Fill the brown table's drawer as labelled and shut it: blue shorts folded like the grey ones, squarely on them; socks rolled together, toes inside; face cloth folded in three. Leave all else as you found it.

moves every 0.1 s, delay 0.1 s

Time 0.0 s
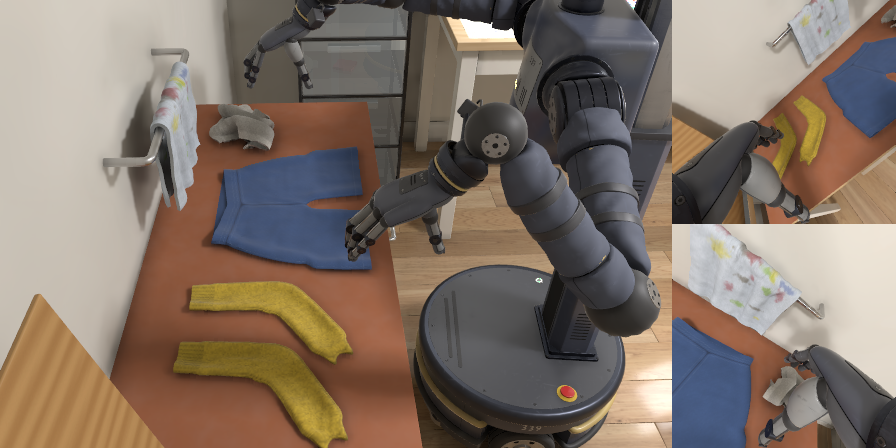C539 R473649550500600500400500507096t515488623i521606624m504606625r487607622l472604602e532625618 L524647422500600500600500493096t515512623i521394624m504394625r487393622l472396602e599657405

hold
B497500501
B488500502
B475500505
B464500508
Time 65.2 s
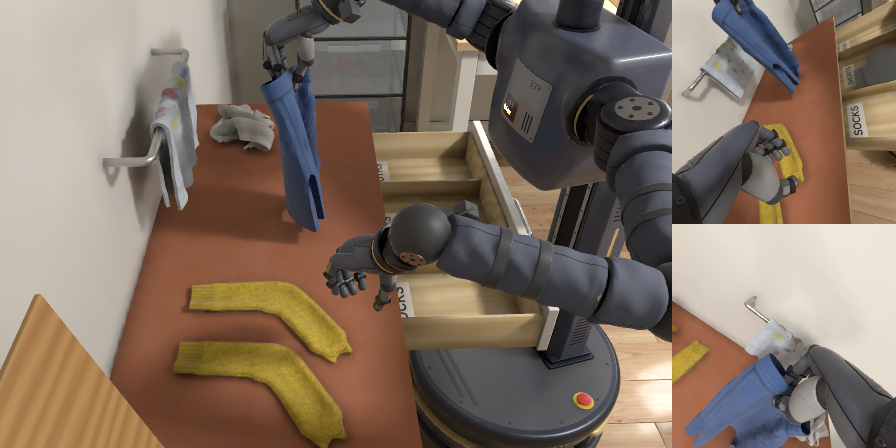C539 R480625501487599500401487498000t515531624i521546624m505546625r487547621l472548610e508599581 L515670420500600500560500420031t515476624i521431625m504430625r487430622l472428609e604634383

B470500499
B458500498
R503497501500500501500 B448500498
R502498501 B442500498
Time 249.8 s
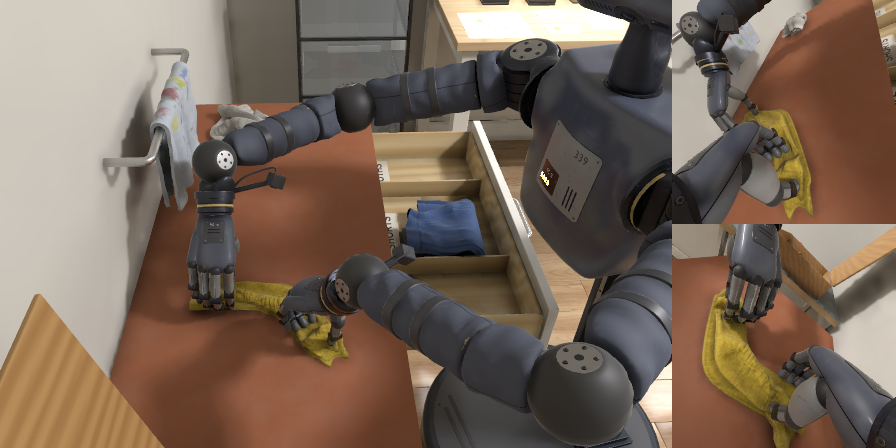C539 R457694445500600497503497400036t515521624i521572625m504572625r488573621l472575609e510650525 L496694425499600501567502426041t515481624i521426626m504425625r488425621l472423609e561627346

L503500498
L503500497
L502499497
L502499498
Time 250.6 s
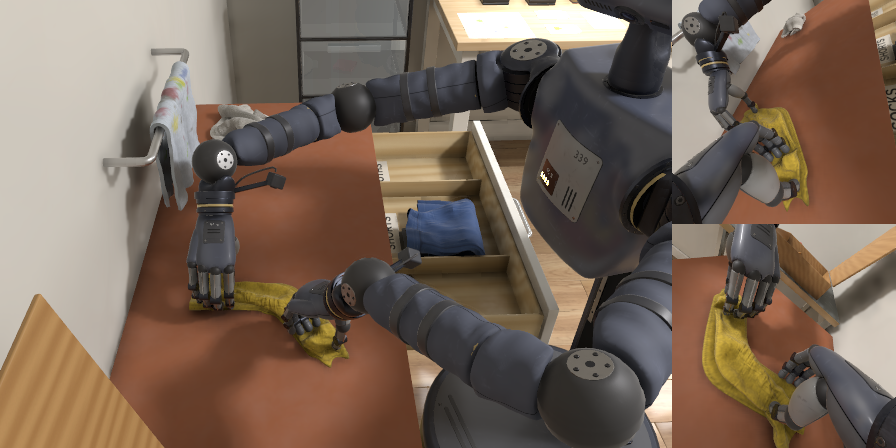C539 R457694445500600497503497400036t515521624i521572625m504572625r488573621l472575609e510650525 L498694423499600501567502426041t515481624i521426626m504425625r488425621l472423609e563627343

L501500499
hold
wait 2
R500493500 L500496500
R500485501 L500492499
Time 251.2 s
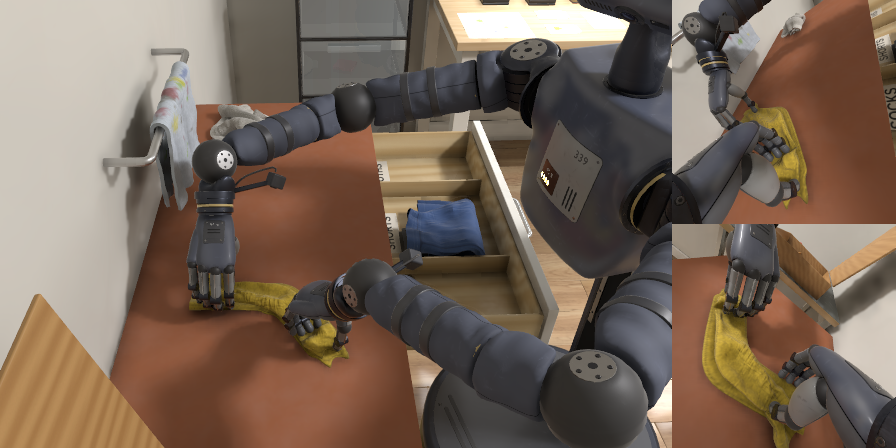C539 R457694445500600497503497400036t515521624i521572625m504572625r488573621l472575609e510650525 L498694423499600501567502426041t515481624i521426626m504425625r488425621l472423609e563627343

R502475502e497486505 L501487499e502490499
R505470505500499499500e498485508 L502485498
R509470513e501488517 L502486497
R514475523499498500500e504493527 L503491497
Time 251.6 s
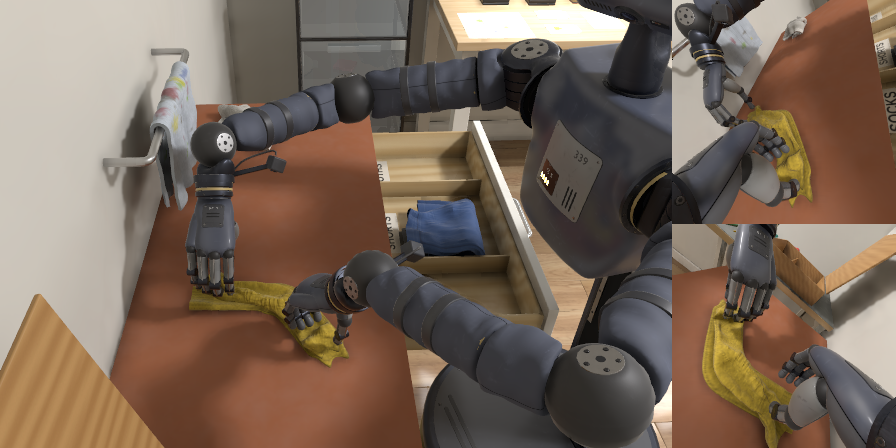C539 R458685446500600497504497400036t515521624i521572625m504572625r488573621l472575609e509645527 L499689422499600501567502426041t515481624i521426626m504425625r488425621l472423609e564623343

R519480533e509495538 L502493497501500500500
R523484539500498499500 L503494497501500501500
R524490539 L503495497
R525495536499498499500 L503496497
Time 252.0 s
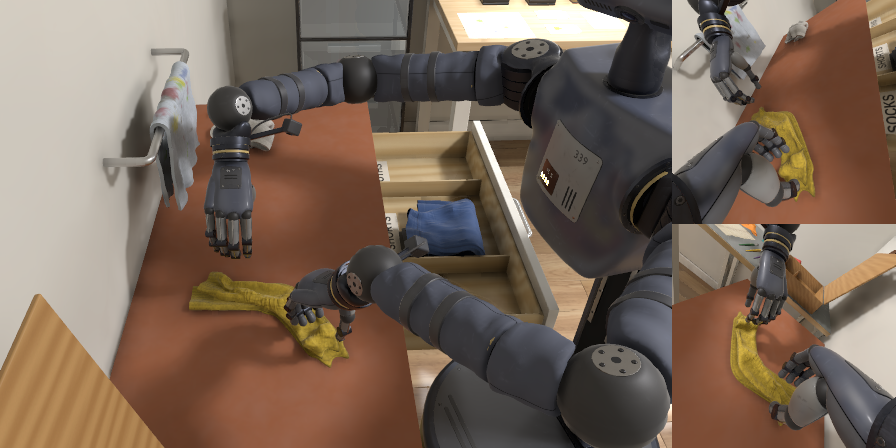C539 R467675461500600496506496400036t515521624i521572625m504572625r488573621l472575609e514643547 L500686421498600502567503426041t515481624i521426626m504425625r488425621l472423609e567622341

R525499534497498499500 L502496497501500500500
R526500533497498499500 L502496497
R527501532497498499500 L503496496
R528503531496498499500e528497536 L503496496
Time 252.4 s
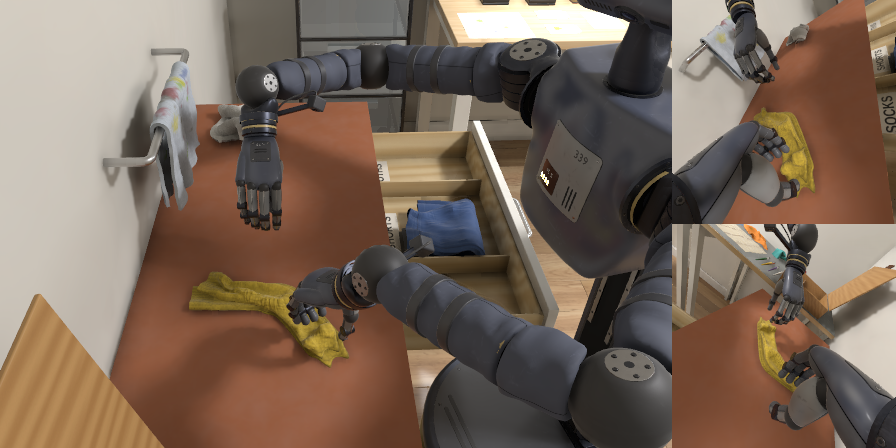C539 R476674475501600493509493401036t515521624i521572625m504572625r488573621l472575609e521644559 L501684419498600503567504426041t515481624i521426626m504425625r488425621l472423609e568622340

R529504530496498499500 L502497497501500501500
R528505528497498499500 L502498498
R521504520498499500500 L501499498
R513503512498499500500 L501499498
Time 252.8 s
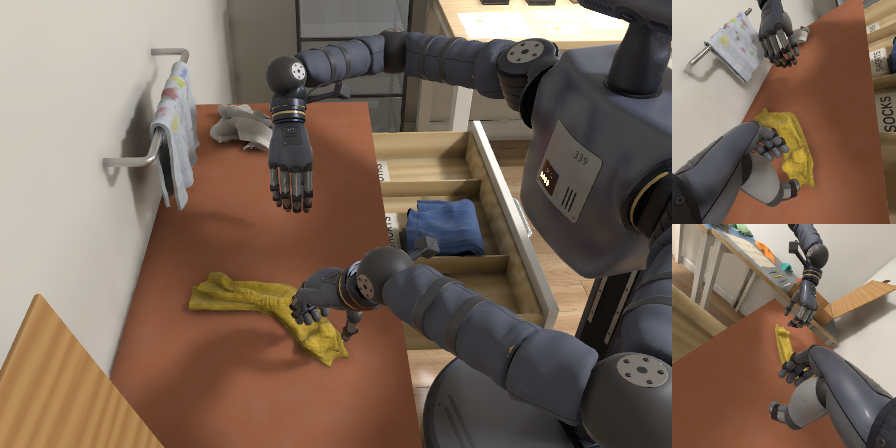C539 R488676488502599487511487401036t515521624i521572625m504572625r488573621l472575609e534643574 L502683418497600504567505426041t515481624i521426626m504425625r488425621l472423609e570622338

R506502506
L500500500
hold
hold
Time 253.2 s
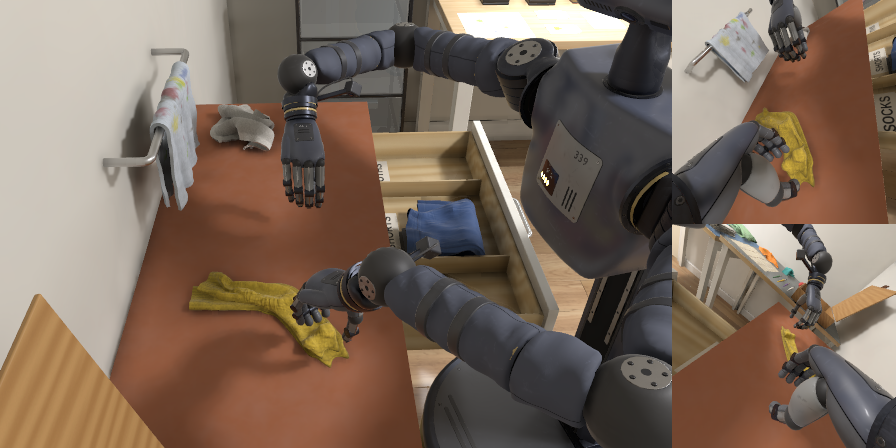C539 R492676491501599485512485402036t515521624i521572625m504572625r488573621l472575609e538642578 L502683418497600504567505426041t515481624i521426626m504425625r488425621l472423609e570622338

L499505500500501500500t500496500i500505500m500503501r500504500l500503500
L498510501500502501500t500495500i500506500m500504501r500505500l500504500
L497512501501503501500t500495500i500506500m500505500l500504500
L497511501t500499500i500502500m500501500r500504500l500504500
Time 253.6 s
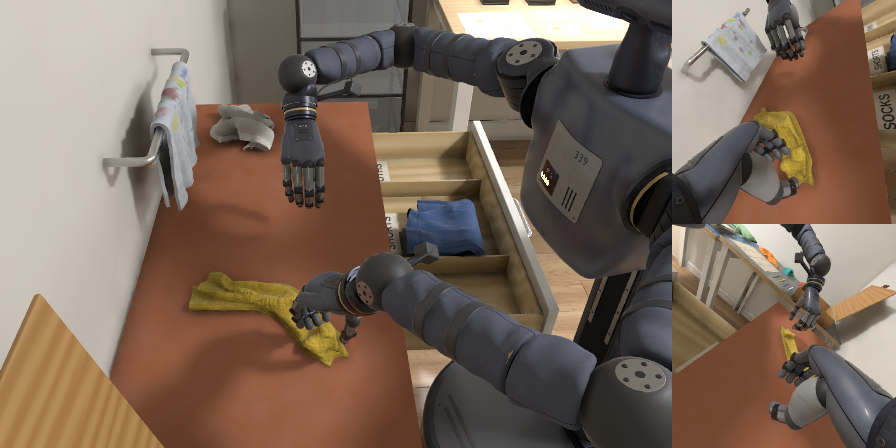C539 R492677491502599486512486402036t515521624i521572625m504572625r488573621l472575609e538642578 L501686418496600505565506424032t515477624i521431626m504429626r488429621l472427609e570624338

L497511501500502500500t501491498i500506499m500503499
L498511501500503501500t500498500i500501500
L498506501t500493499i500504499
Lt499503501i500498500m500501500
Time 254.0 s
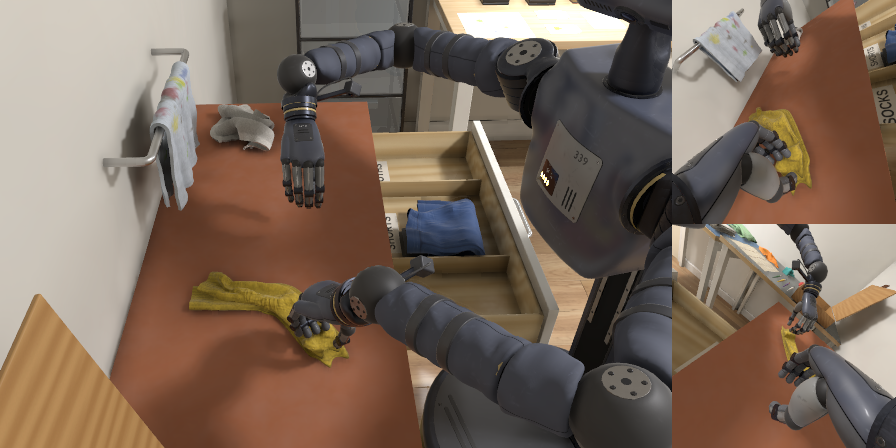C539 R492677491502599486512486402036t515521624i521572625m504572625r488573621l472575609e538642578 L500690418495600505563507422024t516472624i521434625m504431625r488432621l472429609e569626339

L500500500i500498500
Lt500503501
L501501500
L501504500
L501508500501500499500
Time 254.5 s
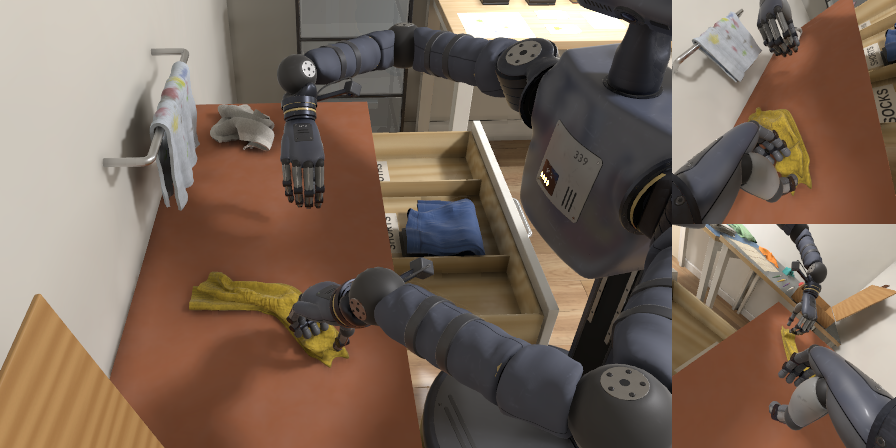C539 R492677491502599486512486402036t515521624i521572625m504572625r488573621l472575609e538642578 L500691419495600505563507422027t515474625i521432625m504432625r488432621l472429609e569627339

L500510499
L500509499
L500505500
hold
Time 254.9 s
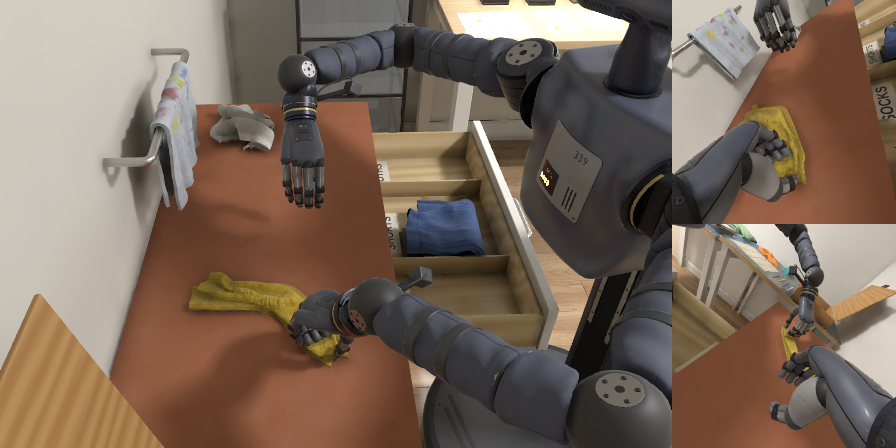C539 R492677491502599486512486402036t515521624i521572625m504572625r488573621l472575609e538642578 L500694418496600506563507422027t515474625i521432625m504432625r488432621l472429609e569629339

L500500500
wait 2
L500501500
L500502500
L500503500
L500503500
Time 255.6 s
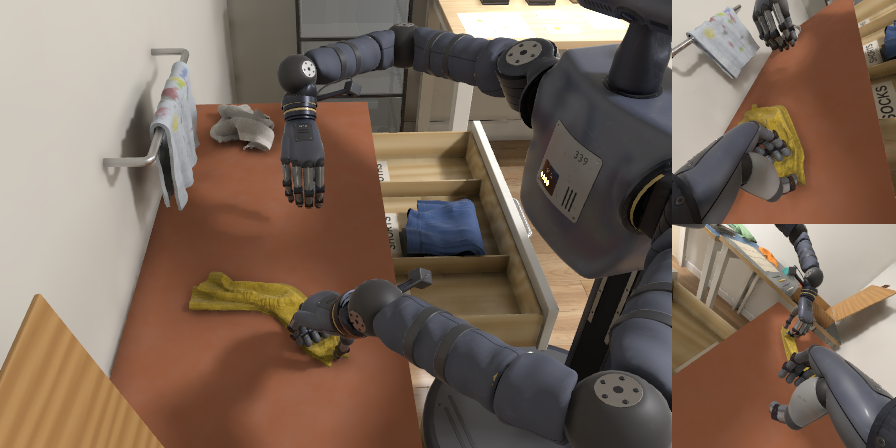C539 R492677491502599486512486402036t515521624i521572625m504572625r488573621l472575609e538642578 L500695418496600506563507422027t515474625i521432625m504432625r488432621l472429609e568629339

L500503500
L501503500
hold
L500503500
Lm499500501
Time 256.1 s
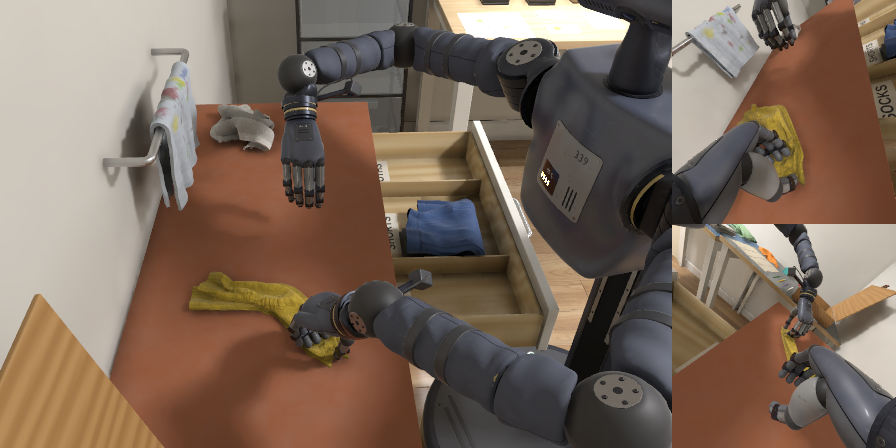C539 R492676491502599486512486402036t515521624i521572625m504572625r488573621l472575609e538642578 L500695418496600506563507422027t515474625i521432625m504432625r488432621l472429609e568630339

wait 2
Lt500494500i500504500m500505500r500505500l500505500
Lm500506500
Li500504500l500505500
Lt500494500i500505500m500506500r500505500l500506500
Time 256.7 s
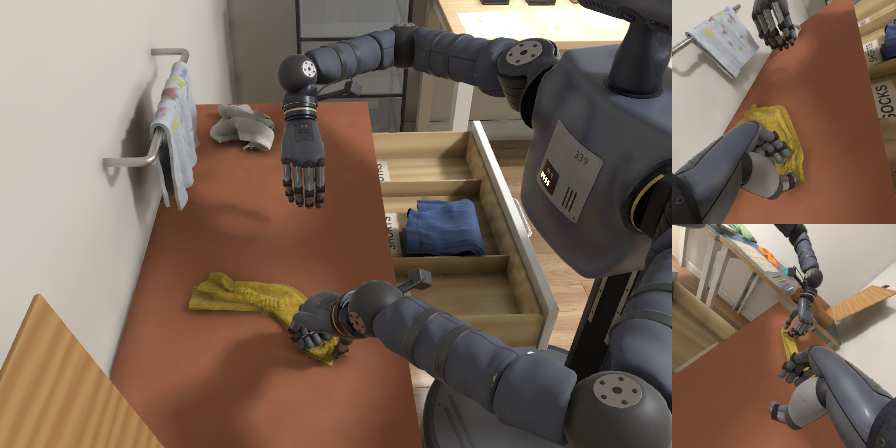C539 R492676491502599486512486402036t515521624i521572625m504572625r488573621l472575609e538642578 L500695419496600506563507422019t515470625i521436625m504437626r488436621l472434609e568630339

Lt500494500m500506500l500506500
Lt500494500i500505500m500506500r500505500l500506500
L501504500t500494499i500505500m500506500r500505500l501506500
Lt500494499i500505500m500506500r500505500l501506500
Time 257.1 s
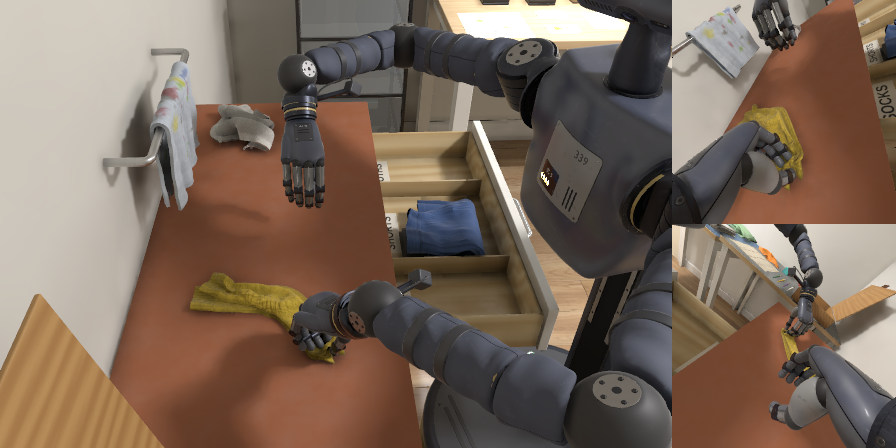C539 R492677491502599486512486402036t515521624i521572625m504572625r488573621l472575609e538642578 L500695419496600506563508422007t515464625i521441625m504444625r488442622l472441610e568630339

Lt500494500i500505500m500506500r500505500l500506500
Li500505500m500506500r500505500l500506500
Lt500495500i500506500m500503500r500505500l500506500
Lt500492499i500506499m501500499r500505500
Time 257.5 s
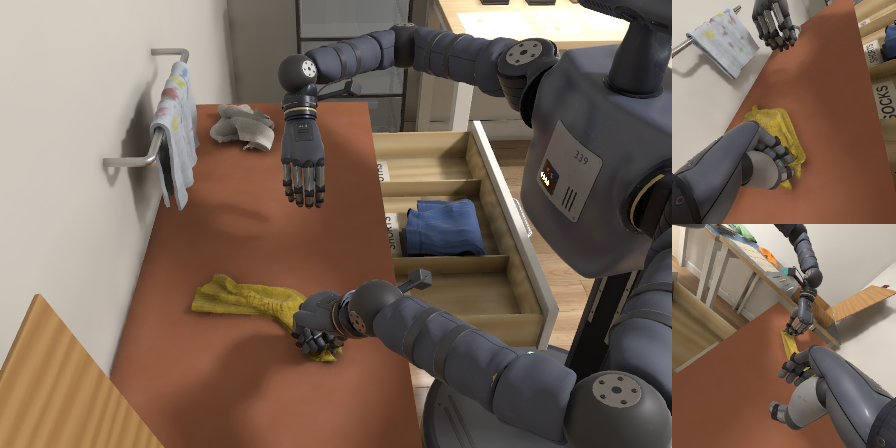C539 R492676491502599486512485402036t515521624i521572625m504572625r488573621l472575609e538642578 L500695419495600506563508422000t515461626i521446626m503448626r488448622l472449610e568630339

Li500508498r500505500
L501504498t501487495m501505498
Lt503473488i498516494m500509497
Lt505460477i497523489m501513495r500501500
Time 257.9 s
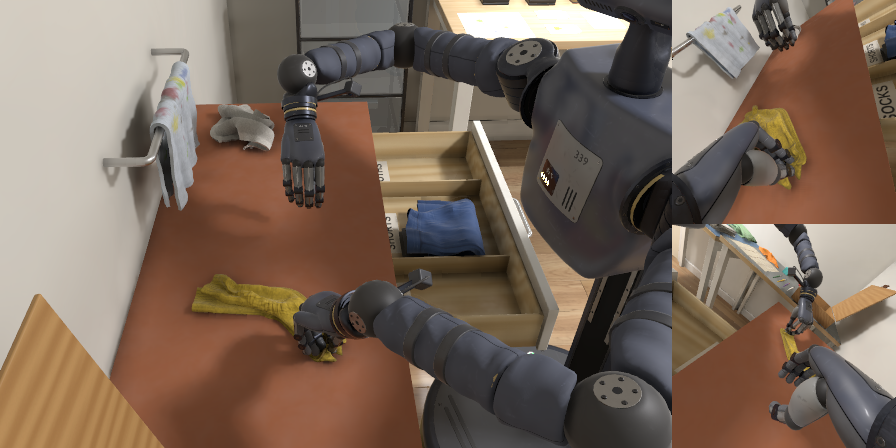C539 R492676491502599486512486402036t515521624i521572625m504572625r488573621l472575609e538642578 L500695419496600506563508422000t515460626i521447626m504449625r488452622l472451610e568630339

Lt506456474i497525487m501513493
Li498525487m501513493
hold
hold
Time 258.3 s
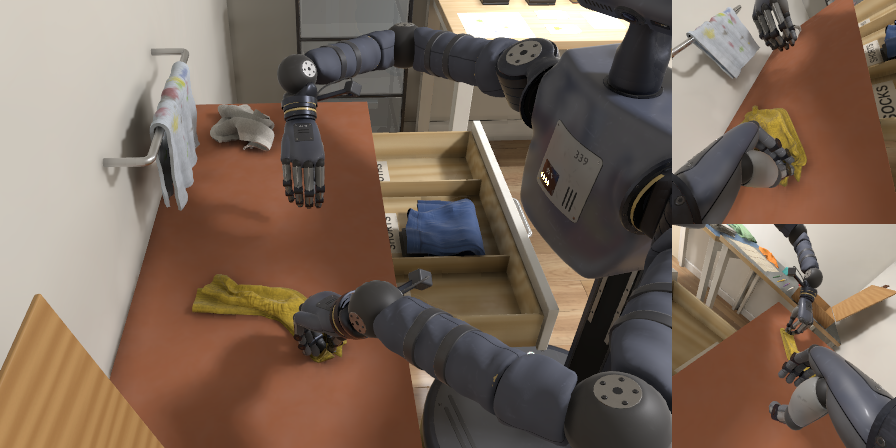C539 R492676491502599486512486402036t515521624i521572625m504572625r488573621l472575609e538642578 L500695419496600506563508422000t515459625i522447626m503450625r488453622l472451610e568630339

hold
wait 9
L501502500498500499500
L500499500497500498500
L499494501496500497500
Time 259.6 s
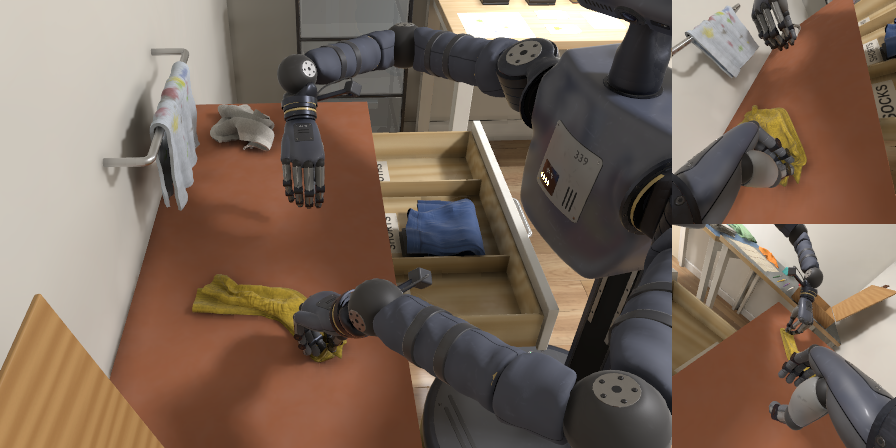C539 R492676491502599486512486402036t515521624i521572625m504572625r488573621l472575609e538642578 L500695419496600505563506422000t515459625i522446627m503451625r488453622l472451610e568629339

L498489503494499496500
L497488505491499493500
L496489506488500490500
L494491507486501489500
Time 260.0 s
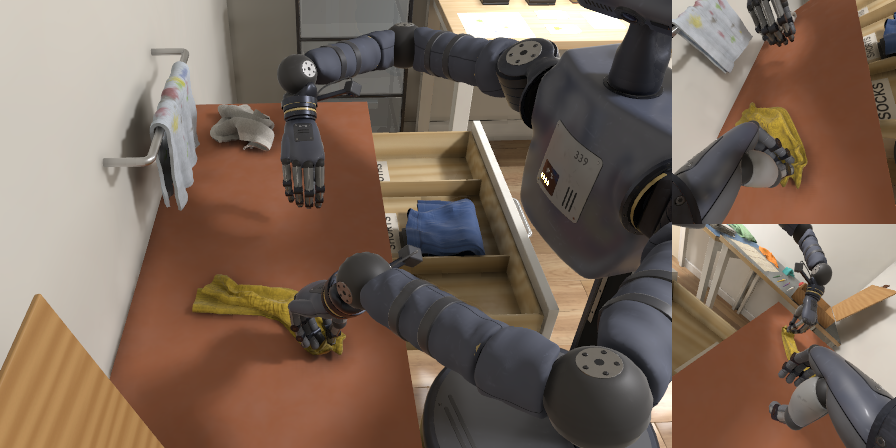C539 R492676491502599486512486402036t515521624i521572625m504572625r488573621l472575609e538642578 L499690420507599491563489423000t515458625i522446627m503451625r488453622l472451610e561623346

L494494507486500490500
L496496506490500492500
L498497504494500495500
L499499502497500498500
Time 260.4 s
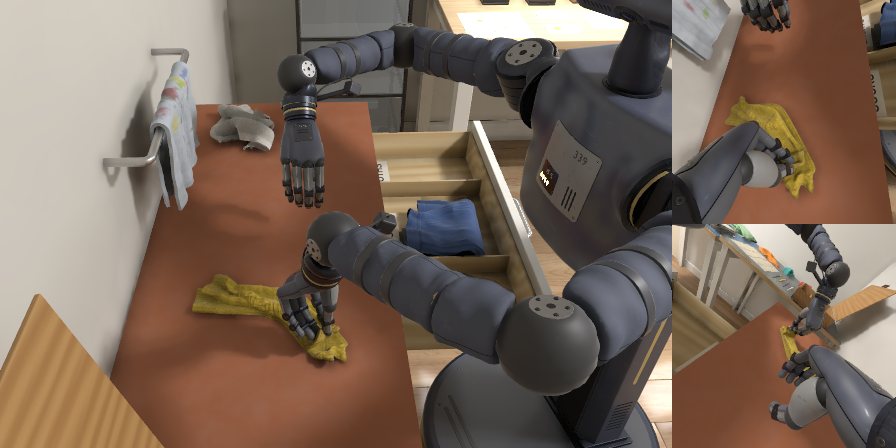C539 R492677491502599486512486402036t515521624i521572625m504572625r488573621l472575609e538642578 L498688422520595477560470426000t515458625i522446626m503451625r488453622l472451610e553619355

hold
hold
hold
L498500501498500499500
L496500504496500497500
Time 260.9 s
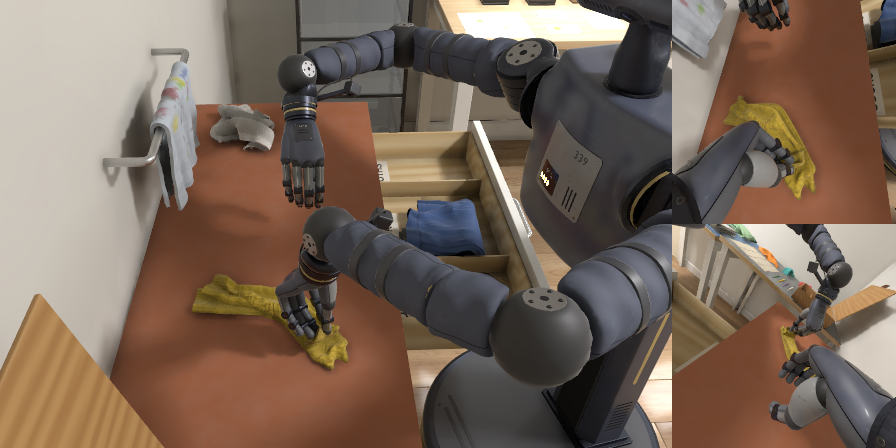C539 R492677491502599486512486402036t515521624i521572625m504572625r488573621l472575609e538642578 L498688422520595476560469427000t515458625i522446626m503451625r488453622l472451610e552619356

L494500507493500494500e486493523
L492501510491500493500
L491501511490500493500
L492503510491501493500
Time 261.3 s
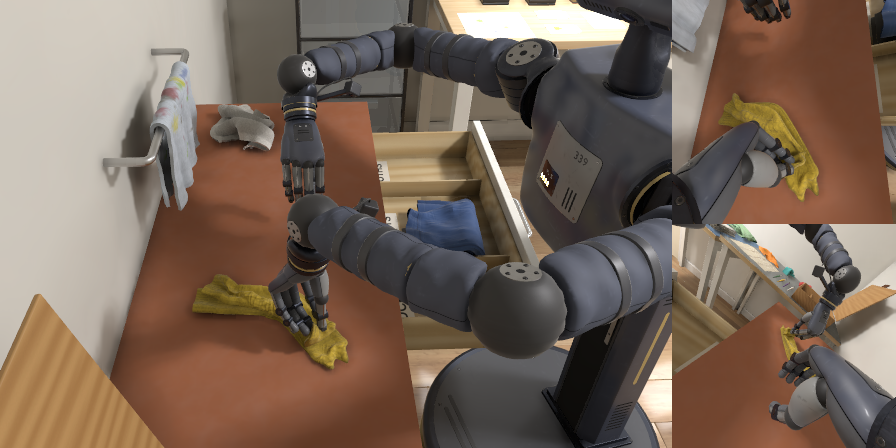C539 R492677491502599486512486402036t515521624i521572625m504572625r488573621l472575609e538642578 L495688425528589465557455431000t515458625i522446626m503451625r488453622l472451610e545617368

L493506508493501494500
L494508507495500496500
L496507505496500498500
L498505503497500499500
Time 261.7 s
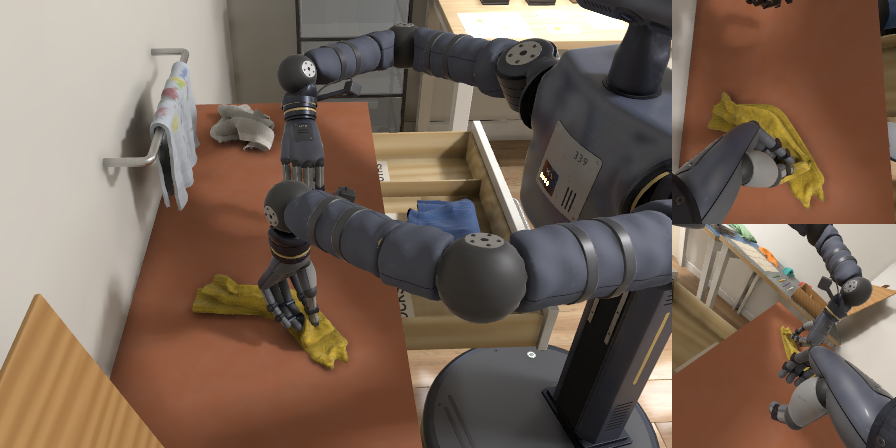C539 R492677491502599486512486402036t515521624i521572625m504572625r488573621l472575609e538642578 L492690428535583457552445435000t515458625i522447626m503451625r488453622l472451610e541618376

L499503501
hold
L500500500
hold
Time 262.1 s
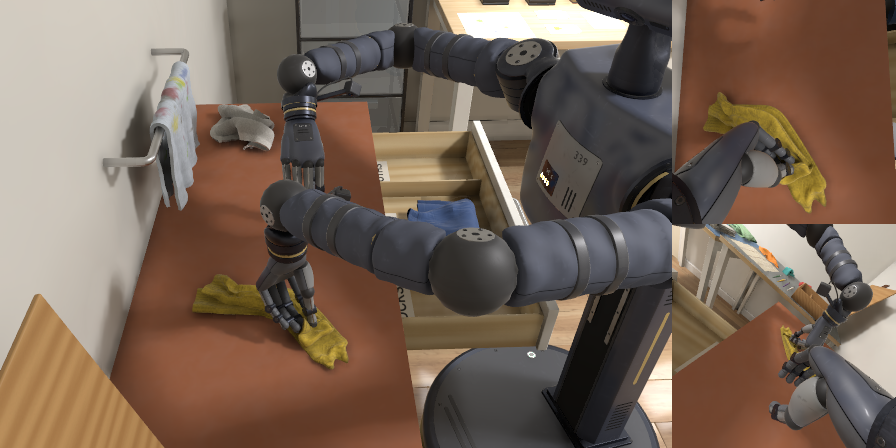C539 R492677491502599486512486402036t515521624i521572625m504572625r488573621l472575609e538642578 L492692428536582455552443437000t515458625i522447626m503451625r488453622l472451610e540619379

hold
L500500500501500500500t505466481i497520490m502507496r499497500l499497500
L500500500t502488493i499501498m501494499r500492500l498488501
L500499501501500501500t500512499i499490499m500483501r500483500l499481501
L499498502502500501500t499519500i499486499m501486500r499479501l501481500
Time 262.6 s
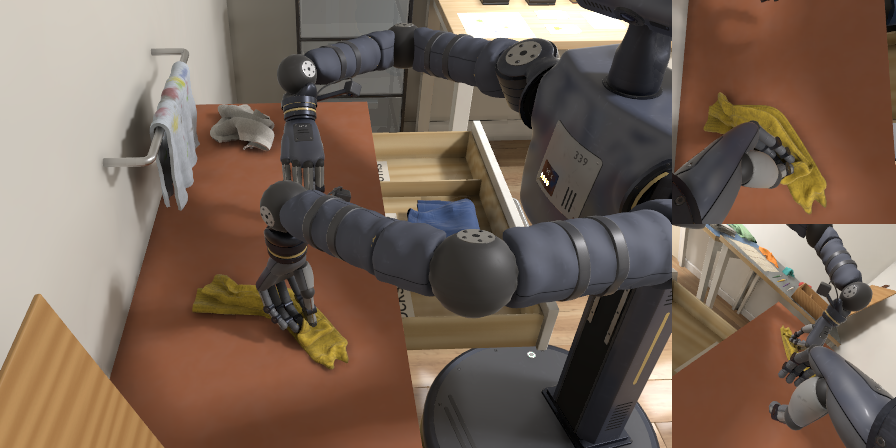C539 R492677491502599486512486402036t515521624i521572625m504572625r488573621l472575609e538642578 L492692428536582456552443436000t515457624i522444626m503447625r487448622l471445610e540619379

L499498502503500502500t500523501i499484499m501484501r500486500
L499499502503500502500t500513501i499491500m501492500r500492500l501494499
L499499501503500502500t500503500m500496500
L499498501502500502500i500501500
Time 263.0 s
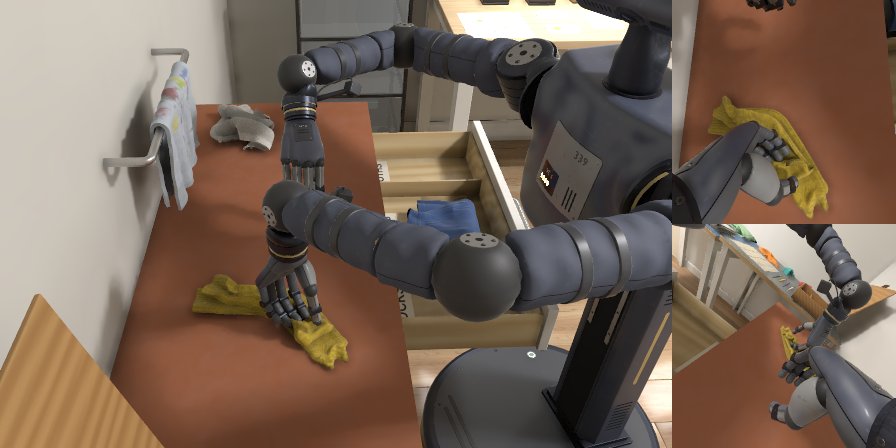C539 R492677491502599486512486402036t515521624i521572625m504572625r488573621l472575609e538642578 L491691430533585459553447434033t515478624i521429625m504430625r487431622l472429610e540619377

L500499501502500501500
L500499501
hold
L500500500500500501500
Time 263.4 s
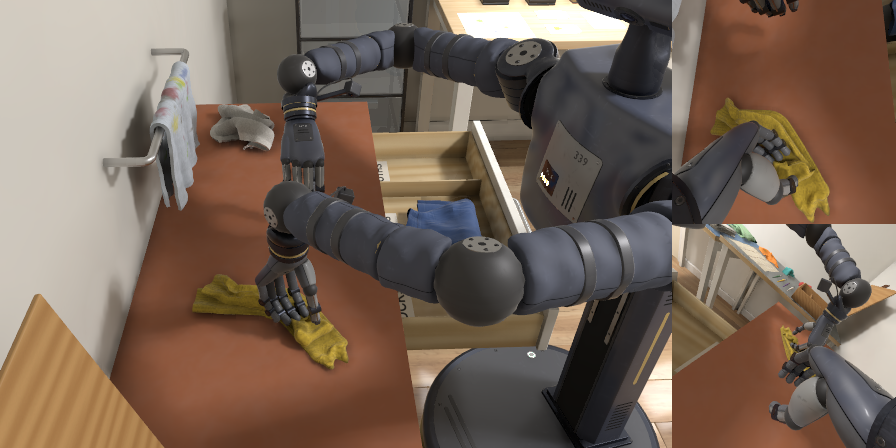C539 R492677491502599486512486402036t515521624i521572625m504572625r488573621l472575609e538642578 L491691430532586461554450433031t515476624i521430625m504430625r487430622l472428610e541620376

hold
hold
L499497500502500501500t500502500i500498500m500498500r500498500l500497500
L499495501504500503500t500507500i500493500m500493500r500493500l500492500
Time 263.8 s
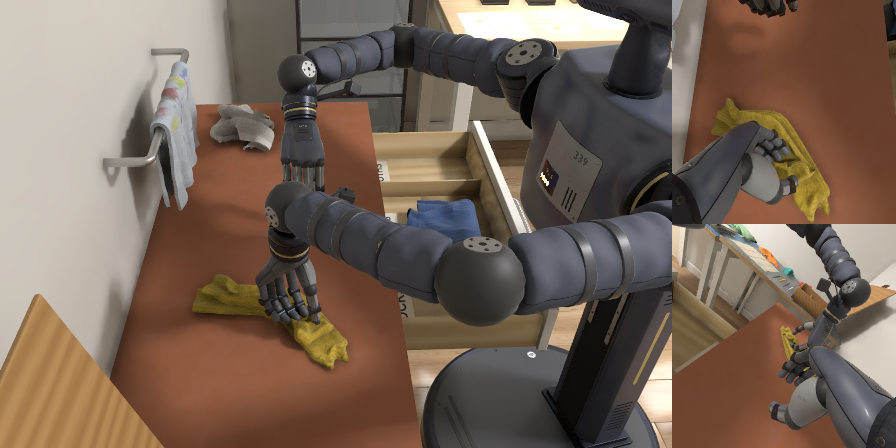C539 R492677491502599486512486402036t515521624i521572625m504572625r488573621l472575609e538642578 L491691430531587462555451432031t515476624i521430625m504430625r487430622l472428610e541619375

L499492501507499505500m500493500
L500489500510499508500
L501489498511500509500e513495474
L503491496512500509500
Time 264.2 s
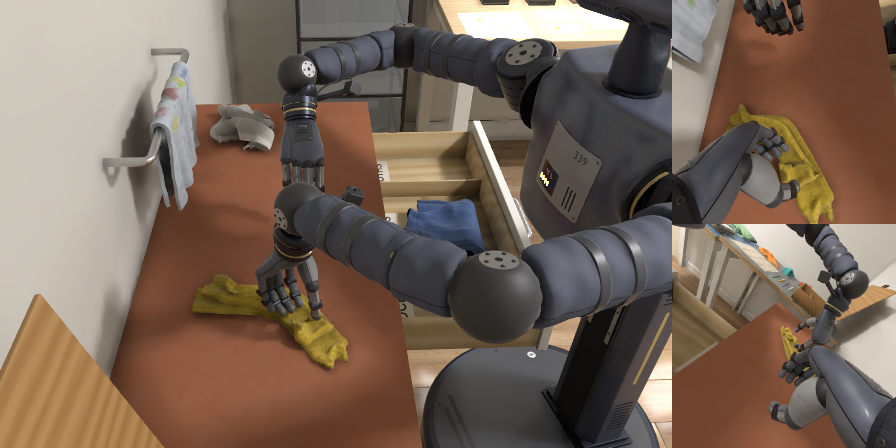C539 R492676491502599486512485402036t515521624i521572625m504572625r488573621l472575609e538642578 L490687431521594474560467427044t515482624i521424625m504423625r487423622l472421610e545618366

L506492492512500509500
L509494488512500509500
L513494484512500509500
L515496482511500508500
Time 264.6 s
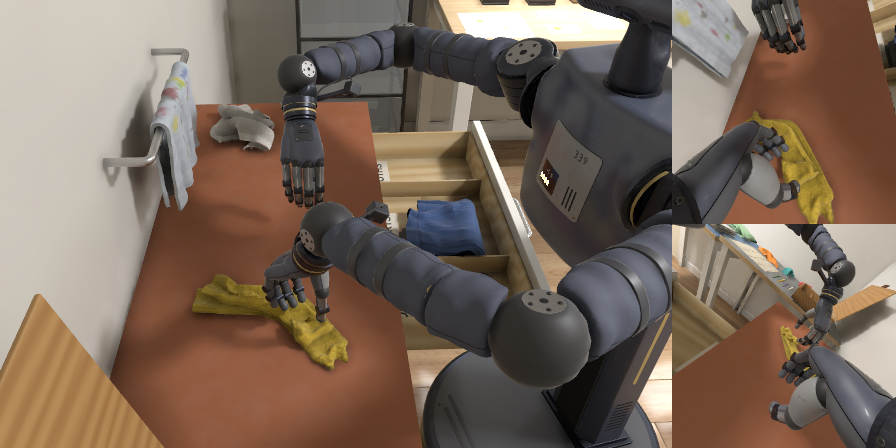C539 R492677491502599486512485402036t515521624i521572625m504572625r488573621l472575609e538642578 L493684427507599491563489423044t515483624i521423625m504423625r487423622l472420610e555620352

L512497486508500506500
L508499491505500504500
L504500496
hold
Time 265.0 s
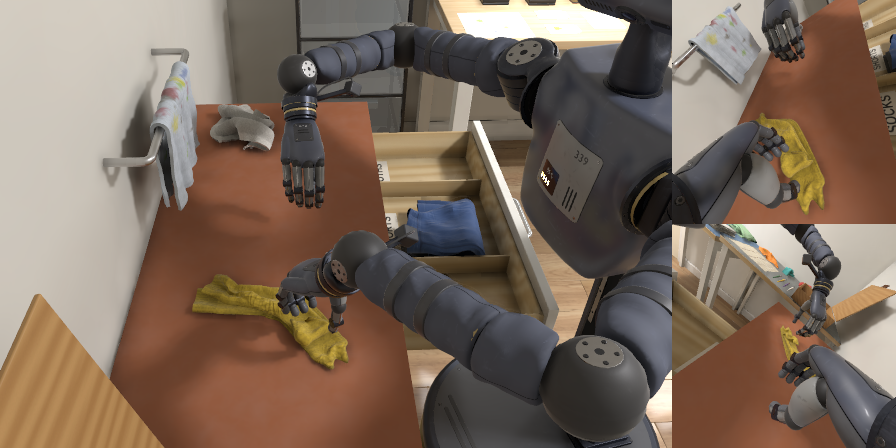C539 R492677491502599486512486402036t515521624i521572625m504572625r488573621l472575609e538642578 L497683422500600500563500423044t515483624i521423625m504423625r487423622l472420610e562623344

L500500500500500500500
hold
L500501499t500497500i500503500m500503500r500503500l500503500
L503504496501500500500t501491500i500504500m500502500l500504500
L505507492502500501500t500497500i500503500m500503500l500501500
L506508491503500502500t501491499i500505500m500503500l500501500
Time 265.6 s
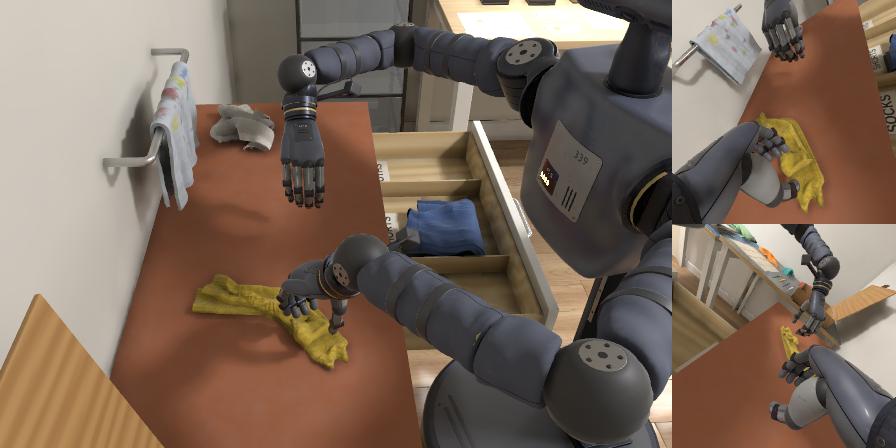C539 R492677491502599486512485402036t515521624i521572625m504572625r488573621l472575609e538642578 L498684421500600501563501422037t515478624i521426625m504425625r487425622l472423610e565624342

L506508491503500502500t499503500i500500501m500501500
L506509491502500502500i500499500
L505508492502500502500e510504492
L503505495e507501496
